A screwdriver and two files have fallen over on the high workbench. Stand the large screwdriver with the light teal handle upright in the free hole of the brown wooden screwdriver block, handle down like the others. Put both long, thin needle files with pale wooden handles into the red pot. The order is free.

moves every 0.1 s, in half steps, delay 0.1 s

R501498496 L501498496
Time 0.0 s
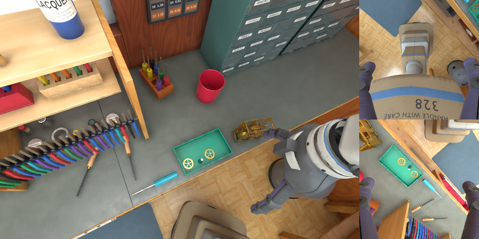C567 R544583262500600500467500406126t500426646i500574647e595506283 L515561200500600500533500594126t500575646i500426647e538497137

R501502496 L501502496
R502510498e506504491 L501512496e498514500
R502524498e511514482 L503526495e498530498
R503536495e509526482 L503536495e498542500
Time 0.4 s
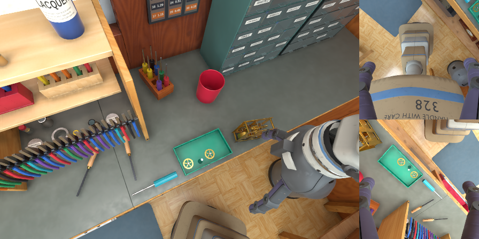C567 R544585262500600500467500406126t500426646i500574647e596507282 L515564200500600500533500594126t500575646i500426647e538498137

R503548495e504534489 L501548496e498544502
R502550498e500536492 L502552498e500544502
R502544498e501536494 L504544497e498542502
R501540496e503536493 L503540495e498542502
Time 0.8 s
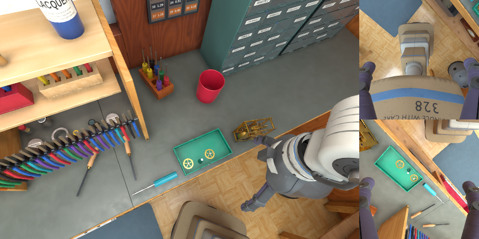C567 R544596262500600500467500406126t500426646i500574647e597513280 L515574200500600500533500594126t500575646i500426647e538506137

R503538495e503536493 L501538496e498542500
R503538495e501538494 L501540496e496544501
R502536498e501538494 L501536496e496544503
R502538498e501538494 L501540496e498544502
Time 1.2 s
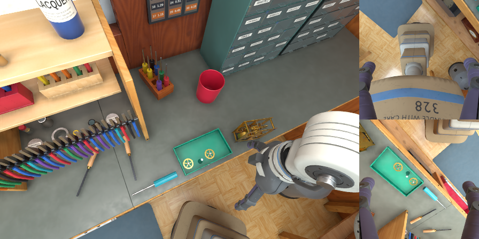C567 R544605262500600500467500406126t500426646i500574647e598520278 L515583200500600500533500594126t500575646i500426647e538515136

R501538496e501538494 L502538498e498544502
R501538496e501538494 L504538497e498544500
R501538496e501538494 L503540495e498544500
R502534498e502536491 L501536496e498544500
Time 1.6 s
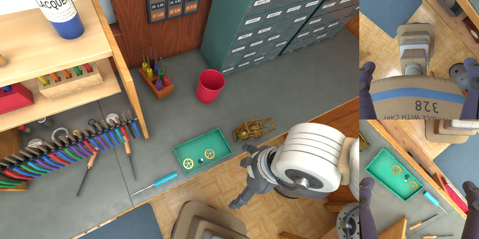C567 R544613262500600500467500406126t500426646i500574647e598528277 L515592200500600500533500594126t500575646i500426647e538524136

R502526498e506532489 L501526496e496542501
R502512498e504518491 Le496526501
hold
hold
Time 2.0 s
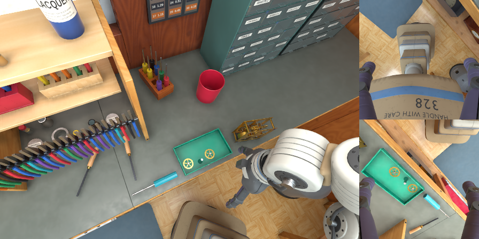C567 R544618262500600500467500406126t500426646i500574647e599534274 L515596200500600500533500594126t500575646i500426647e537531135

hold
hold
Rt500503500i500497500
Rt500512500i500488500 L502496491502500498500
L500490478504502491500
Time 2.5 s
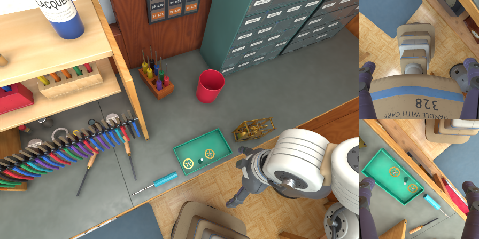C567 R544618262500600500467500406126t500427646i500572647e599534274 L515596200500600500533500594126t500575646i500426647e537531135

Rt500510499i500489499 L497482464507504484500
Rt500507499i500490499 L493474446510506478500
Rt500506500i500489500 L491468435512506471500
Rt500505500i500488500 L491464426514508469500
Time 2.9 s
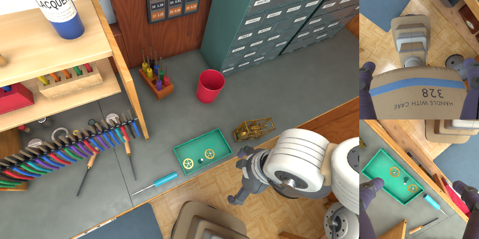C567 R544618262500600500467500406099t500441646i500557646e599534274 L514592192513599505535490593126t500575646i500426647e532528127

Rt500506500i500487500 L491464424514508467500
Rt500507500i500488500 L491464426514508467500
Rt500508500i500488500 L492466430514508469500
Rt500508500i500488500 L494472442511506475500
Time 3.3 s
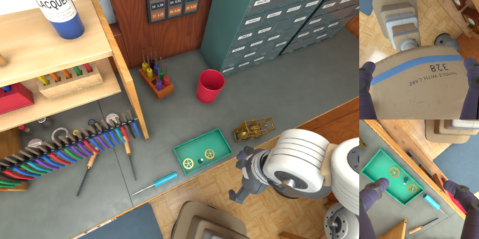C567 R544618262500600500467500406077t500449646i500542647e599534275 L512585177537592515536471589126t500575646i500426647e518528108

Rt500508500i500488500 L496478458509504482500
Rt500508500i500488500 L499486476504502489500
Rt500508500i500488500
Rt500512500i500488500 L503498495
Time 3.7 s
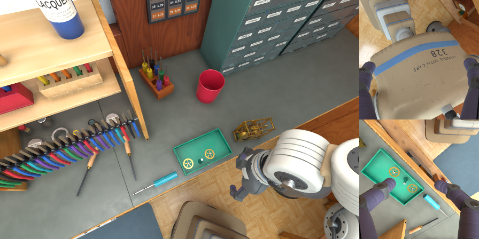C567 R544618262500600500467500406053t500459646i500529647e600534275 L512581170548586518534463586126t500575646i500426647e511532097

Rt500512500i500495500
Rt500512500i500495500 L502498498
Rt500512500i500496500
Rt500506500i500499500
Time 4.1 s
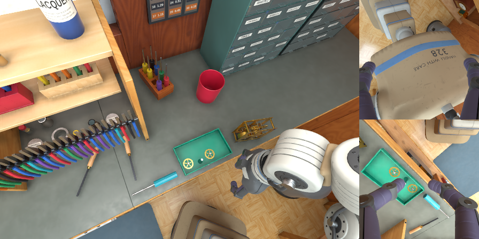C567 R544618262500600500467500406031t500473646i500520647e600534275 L512581170548586518534463586126t500575646i500426647e511532097

Rt500503499i500492498
R503496495t500504500i500499500 L503498495
R505494495t500503500i500496499 L505496495
R503494495t500507498i500492497
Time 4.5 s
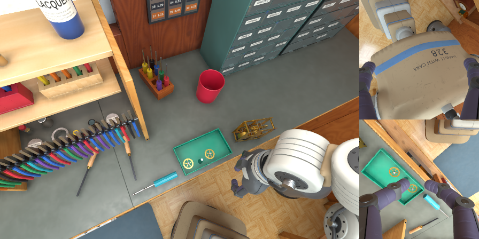C567 R544618262500600500467500406020t500479646i500516646e600534274 L512581169548586518534463586126t500575646i500426647e511532097

Rt500501500i500499500
Rt500501500i500504501
R502498498t500499501i500506502
Rt500500501
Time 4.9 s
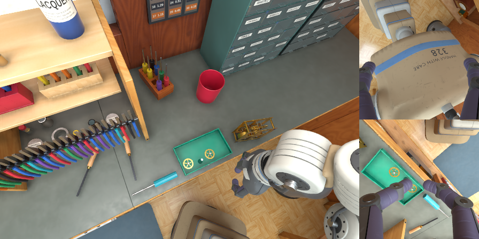C567 R544618261500600500467500406016t500482645i500515646e600534274 L512581169548586518534463586126t500575646i500426647e511532096

R500496500500498502500
R499494504499494506500
R496494511496490509500
R493494518495486513500e523512514
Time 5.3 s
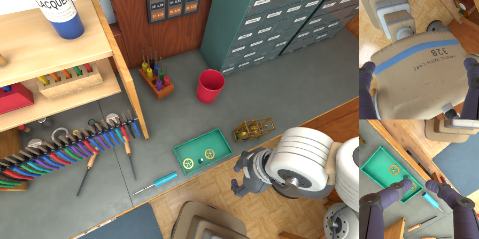C567 R544617262497600499470498405018t500482646i500517646e601535275 L512581169548586518534463586126t500575646i500426647e511532096

R491492524495482517500e531516514
R489490529494478522500e537522519
R488490533495476524500e540530525
R485492538495470527500e542538528
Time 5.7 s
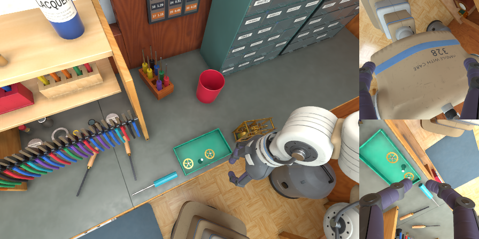C567 R541616268485599493484491402018t500482646i500517646e608539279 L512581169548586518534463586126t500575646i500426647e511532096

R486496540498466531500e545546530
R484498542501462535500e545552532
R482504542504458538500e542562536 L501498496
R479510539508456539500e536568536
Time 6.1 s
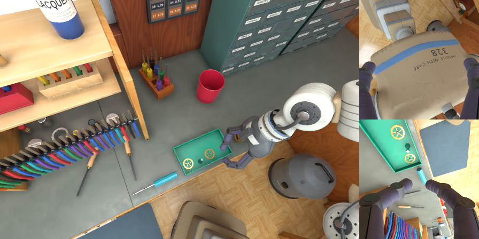C567 R537616277465592485513488401018t500482646i500517646e618549285 L512581169548586518534463586126t500575646i500426647e511532096

R475518536513452542500e530578537
R471524528519448541500e520580537
R465530519523446542500e506586538
R457536511527446543500e495590536
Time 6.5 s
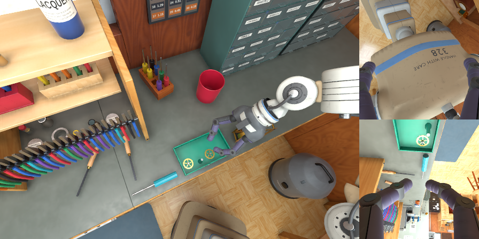C567 R530620285446581476548506412018t500482646i500517646e625565293 L512581169548586518534463586126t500575646i500426647e511532096

R447542501531442545500e479592535
R442542487537440541500e464582532
R435544472541438543500e453578530
R431542461545438542500e444570524
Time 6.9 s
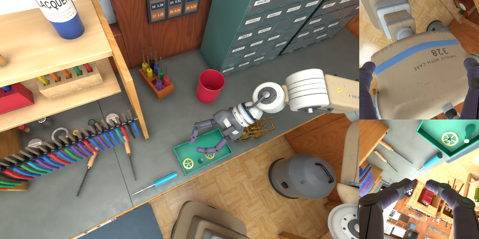C567 R518629284435568467572542445018t500482646i500517646e621583300 L512581169548586518534463586126t500575646i500426647e511532096

R429542451551436543500e433564522
R429540443555434540500e424556515
R430534437557434539500e418536510
R434530434561434539500e416516507
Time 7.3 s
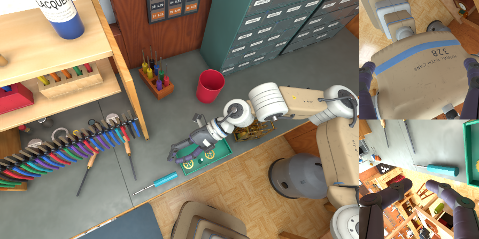C567 R502638274433562459567574502018t500482646i500517646e607597305 L512581169548586518534463586126t500575646i500426647e511531096

R440528435563436538500e413510501
R446526437564436536500e416502497
R454524442564438532500e417490492
R457520450563440530500e424482489
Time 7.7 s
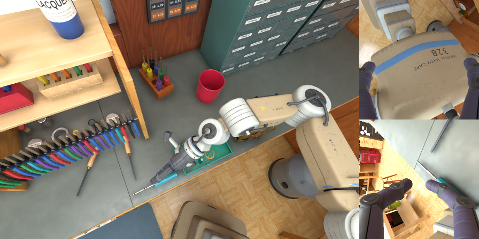C567 R489645261437565457532572562018t500482646i500517646e589599305 L512581169548586518534463586126t500575646i500426647e511531096

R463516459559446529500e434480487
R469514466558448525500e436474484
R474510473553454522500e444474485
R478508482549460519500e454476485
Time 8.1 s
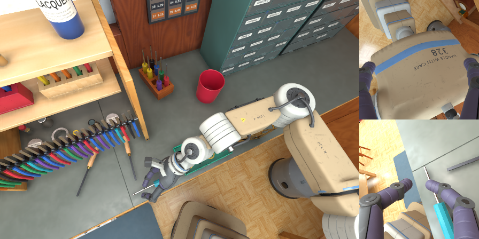C567 R481649253441571462489540591018t500482646i500517646e575595303 L512581169548586518534463586126t500575646i500426647e511532096

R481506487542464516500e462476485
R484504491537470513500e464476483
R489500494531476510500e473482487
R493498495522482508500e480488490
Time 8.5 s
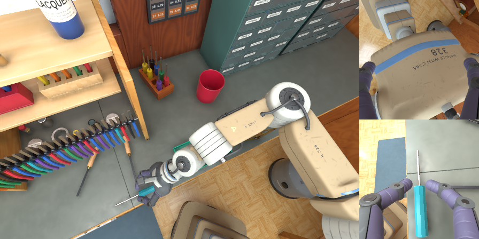C567 R477651252441575469463509593018t500482646i500517646e566590300 L512581169548586518534463586126t500575646i500426647e511532096

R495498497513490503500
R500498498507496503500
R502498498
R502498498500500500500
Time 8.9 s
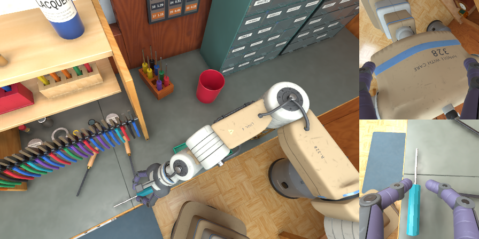C567 R476652252441576472457500590018t500482646i500517646e564588298 L512581169548586518534463586126t500575646i500426647e511531096

hold
hold
R501496496
R501494496
R492490489502502500500
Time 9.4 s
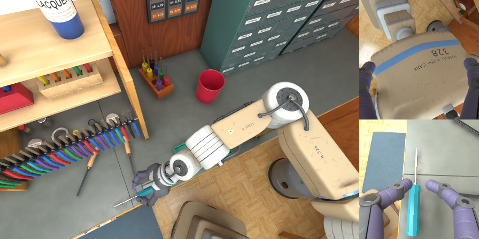C567 R476652251441576472457500590018t500482646i500517646e564588298 L512581169548586518534463586126t500575646i500426647e511531096

R479486478504502499500
R463486469506504499500
R450488463505502497500
R450498465501500496500
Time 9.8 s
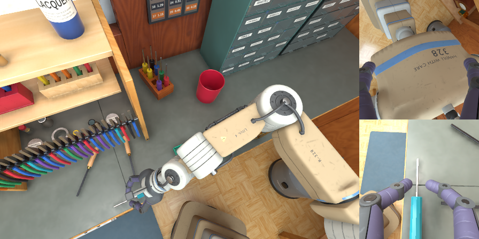C567 R470650247442577475458498591018t500482646i500517646e558586295 L512581169548586518534463586126t500575646i500426647e511531096

R458508472499498496500
R474510485
R490504492498498500500
R499500496
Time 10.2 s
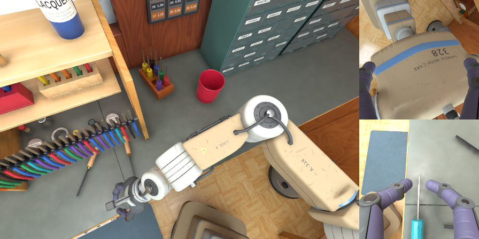C567 R462652243444579474457499590018t500482646i500517646e548586288 L512581169548586518534463586126t500575646i500426647e511531096

R502498498500500500500
hold
hold
hold
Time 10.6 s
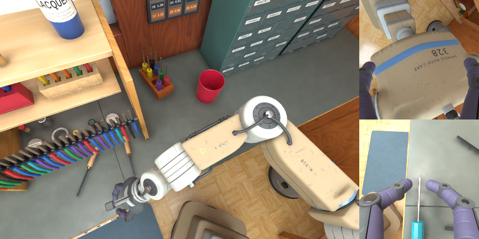C567 R462652242444579473457500590018t500482646i500517646e548586288 L512581169548586518534463586126t500575646i500426647e511531096

R502498500
R500504498
R495516497
R491528494
R491534494
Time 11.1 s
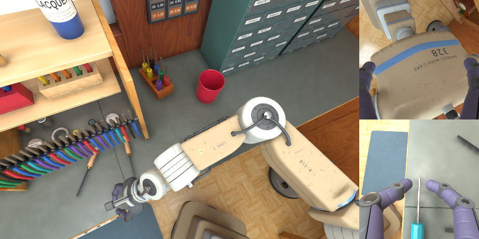C567 R461654242444579474457500590018t500482646i500517646e547587287 L512581169548586518534463586126t500575646i500426647e511531096

R493532493
R497524496
R502514498
R504506497
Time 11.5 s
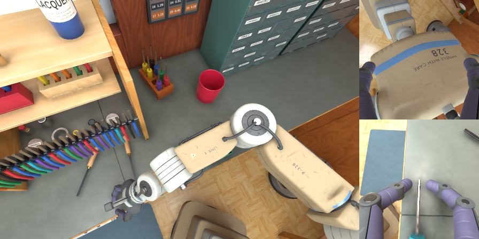C567 R459661242445579473457500590018t500482646i500517646e545591286 L512581169548586518534463586126t500575646i500426647e511531096

R502502498
hold
hold
Rt500505500i500496500
hold
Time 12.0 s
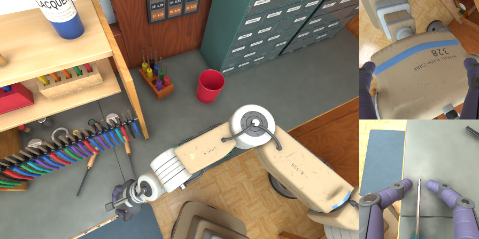C567 R459662241444579473457500590018t500482646i500517646e545592286 L512581169548586518534463586126t500575646i500426647e511531096

Rt500505500i500496500
Rt500506500i500495500
Rt500506500
Rt500506500i500495500
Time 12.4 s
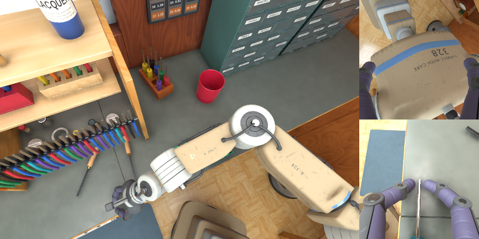C567 R459662241444579473457500590009t500487646i500513646e545592286 L512581169548586518534463586126t500575646i500426647e511531096

Rt500506499i500495500
Rt500501499i500498500
Rt500504498i500495498
Rt500504498i500494497
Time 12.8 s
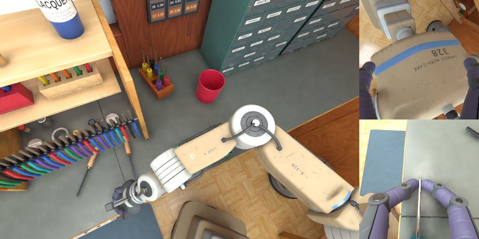C567 R459662241444579473457500590002t500491647i500510647e545592286 L512581169548586518534463586126t500575646i500426647e511531096

Rt500506498
Rt500505498
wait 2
R504496499
R504490501
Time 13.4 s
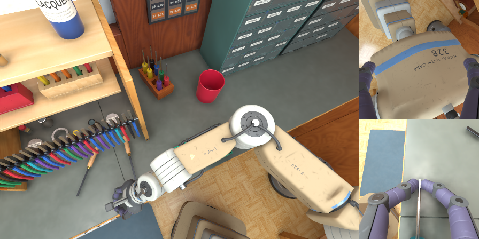C567 R459662241444579473457500590001t500492646i500509646e545592286 L512581169548586518534463586126t500575646i500426647e511531096

R506472501t500504499
R511452502498500502500
R517436505
R524430509498500502500
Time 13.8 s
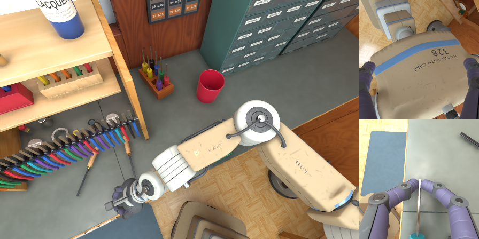C567 R460656242444578473457500590001t500492646i500509646e546590287 L512581169548586518534463586126t500575646i500426647e511531096

R531426512498500502500
R536432515498500502500
R540436518
R547440519498500502500e548466523
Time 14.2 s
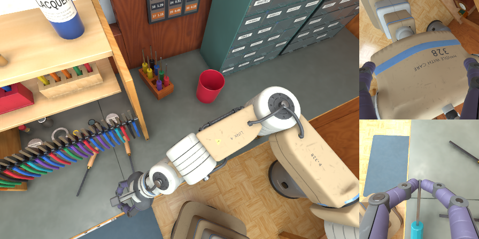C567 R467641245442577473457500590001t500492647i500509646e553583292 L512581169548586518534463586126t500575646i500426647e511531096

R553446522e552474524
R558452525500498502500
R560458527498498502500
R563466528498500502500
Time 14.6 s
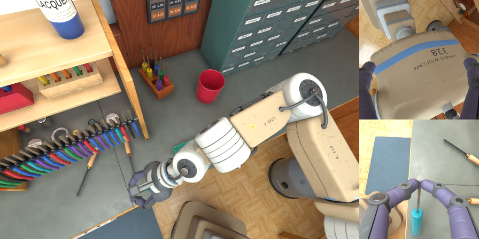C567 R478631251440575472457499590001t500492647i500509646e565578297 L512581169548586518534463586126t500575646i500426647e511531096

R565474530
R567480529498500500500
R562488526
R549492521500500502500
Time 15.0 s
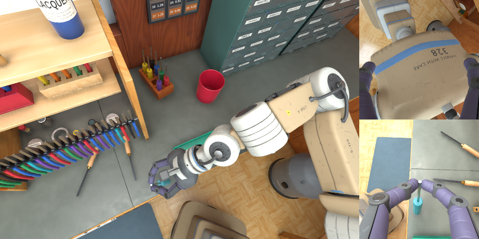C567 R491626257439574471457500590001t500492647i500509646e580579302 L512581169548586518534463586126t500575646i500426647e511531096

R531496512
R515496503
R504498499
hold
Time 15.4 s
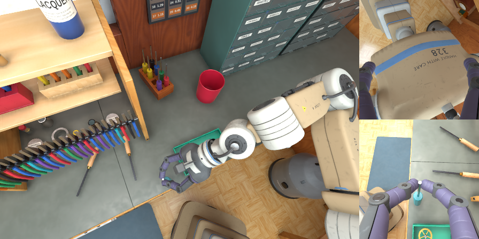C567 R497625260438573471457500590001t500492647i500509646e588581304 L512581169548586518534463586126t500575646i500426647e511532096

hold
hold
hold
R501496496
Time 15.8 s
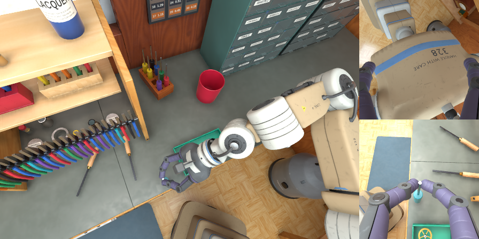C567 R497626260438573471457500590001t500492647i500509646e588581304 L512581169548586518534463586126t500575646i500426647e511531096

R501490496
R502480498
R500468502
R500460510498500500500
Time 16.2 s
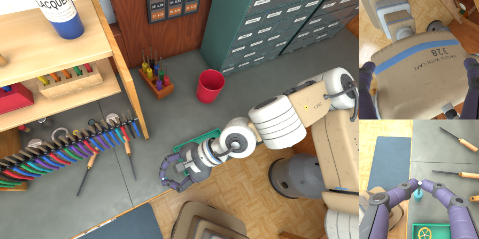C567 R497623260439574471457500590001t500492647i500509646e588580304 L512581169548586518534463586126t500575646i500426647e511531096

R499456527498504500500
R499458545500508500500t500505498i500494498
R499464564500512502500t500506497i500493497
R497470576500514502500i500491496
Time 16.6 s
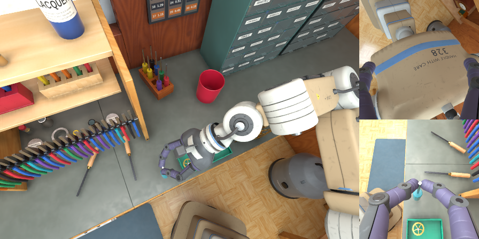C567 R496615268437573473461500592001t500492647i500509647e589578304 L512581169548586518534463586126t500575646i500426647e511531096

R495472585500516502500t500507497i500490496
R495474585500516502500t500507497i500488495e510490498
R495480576500516502500t500508496e517474494
R495480568500514502500e520454488
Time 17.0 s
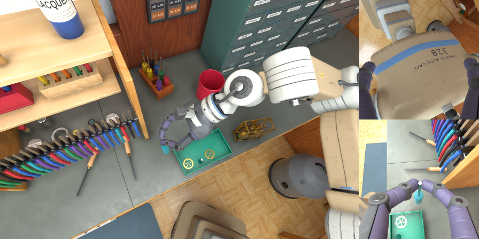C567 R495610286434572479471501596000t500493646i500509646e592578304 L512581169548586518534463586126t500575646i500426647e511532096

R495480566500516502500e516452487
R493482575500520502500e505460487
R489488578498524500500e494476491
R485492578496528501500e482486493
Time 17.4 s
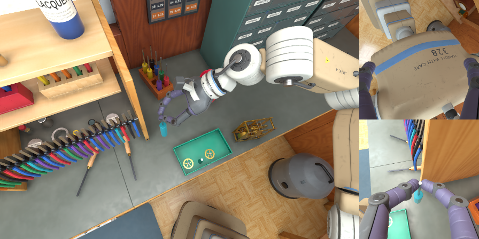C567 R493607302431571487483501598000t500493646i500509646e596569301 L512581169548586518534463586126t500575646i500426647e511531096

R482496571494532501500e477492497
R479500568494534501500
R477502568494536501500
R477502566492536502500
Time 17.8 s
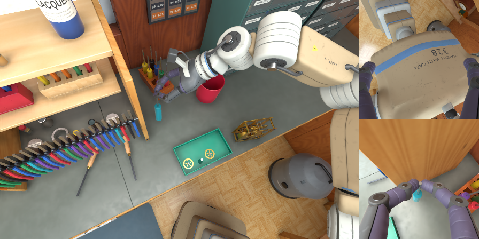C567 R489607319429571499505506600000t500493646i500509646e592567300 L512581169548586518534463586126t500575646i500426647e511531096

R477500566492536502500
R477502566492536502500
R477502566493536504500i500487494
R477500566493536504500
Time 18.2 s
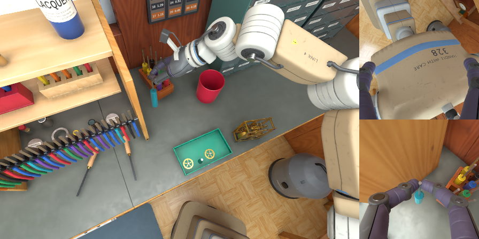C567 R484608334430570513531513594000t500493646i500509646e584566299 L512581169548586518534463586126t500575646i500426647e511531096

R476500564495536503500
R476500564495536503500
R478502562495534505500
R479500555495532505500
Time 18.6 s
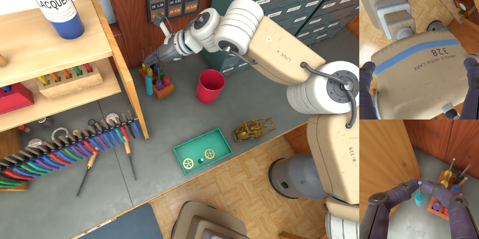C567 R479609349434570526553519583000t500493646i500509646e572566296 L512581169548586518534463586126t500575646i500426647e511531096

R484500544497526505500
R490498531498518502500
R495496515500510502500
R498496502
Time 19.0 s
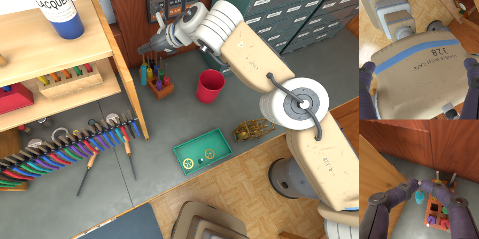C567 R475610359437569535565523573000t500493646i500509646e557570290 L512581169548586518534463586126t500575646i500426647e511531096

hold
R505498495500502500500
hold
hold
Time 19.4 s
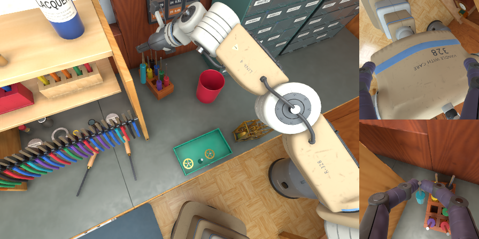C567 R475610359437569536566523571000t500493646i500509646e554571289 L512581169548586518534463586126t500575646i500426647e511531096

hold
hold
hold
R507496493
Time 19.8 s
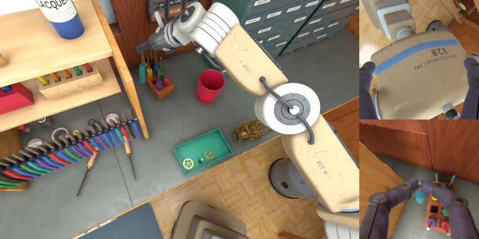C567 R475610359437569536566523571000t500493646i500509646e554572289 L512581169548586518534463586126t500575646i500426647e511531096

R508496490
hold
hold
hold
